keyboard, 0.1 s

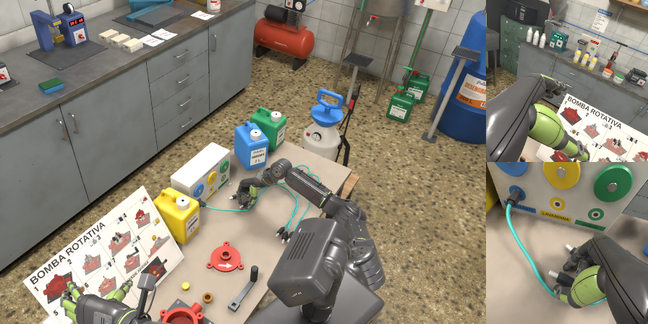R 54 1164 1066, -20 92 -34, -73 9 67, 14, tips 17 26 125, 16 67 125, 6 43 74, -10 40 67, -21 39 59. L -271 774 462, -25 52 82, 97 18 19, 96, tips 15 12 123, 21 -106 124, 4 -106 125, -13 -107 122, -28 -104 102. Base. Camera 1180, 3 66 75, 100 -4 0

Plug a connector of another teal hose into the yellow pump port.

R> d3 w1 e1 l1 z6 index 0 1 1
